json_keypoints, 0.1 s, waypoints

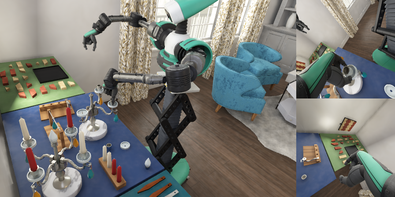R 498 -302 416, 2 5 -100, 83 -56 -1, 24, tips 15 20 124, 15 74 125, 6 44 74, -10 41 66, -22 40 59. L 411 117 262, 4 -1 -100, 15 99 0, 20, tips 16 -23 124, 15 -71 125, 6 -44 68, -10 -41 60, -22 -40 55. Base. Camera 562 1089 891, -29 -80 -52, -95 29 9
{"right": {"points": [495.1, -307.2, 535.6, 479.8, -289.3, 415.9, 516.4, -313.9, 415.6], "thumb": [14.6, 19.7, 124.1], "index": [15.3, 73.9, 125.4], "middle": [6.4, 43.7, 73.7], "ring": [-9.9, 40.6, 65.7], "little": [-21.8, 39.5, 59.2]}, "left": {"points": [405.8, 118.1, 382.1, 413.6, 136.7, 262.2, 407.5, 97.4, 262.3], "thumb": [15.8, -22.6, 124.4], "index": [14.9, -70.8, 125.3], "middle": [6.3, -43.9, 67.8], "ring": [-9.8, -41.0, 60.3], "little": [-22.1, -39.8, 54.5]}, "base": [0.0, 0.0, 0.000]}

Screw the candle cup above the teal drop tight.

{"right": {"points": [494.9, -307.0, 534.3, 479.2, -288.8, 414.6, 516.4, -313.6, 414.3], "thumb": [14.8, 19.8, 124.2], "index": [15.3, 73.6, 125.4], "middle": [6.4, 43.5, 72.2], "little": [-20.9, 39.6, 58.6]}, "left": {"points": [404.5, 118.3, 382.0, 402.8, 134.9, 261.5, 416.6, 98.1, 262.7], "thumb": [16.0, -23.0, 124.4], "index": [15.5, -70.0, 125.2], "middle": [6.3, -44.0, 68.0], "ring": [-9.9, -41.0, 60.2], "little": [-21.9, -39.8, 54.6]}, "base": [0.5, -0.3, -0.001]}
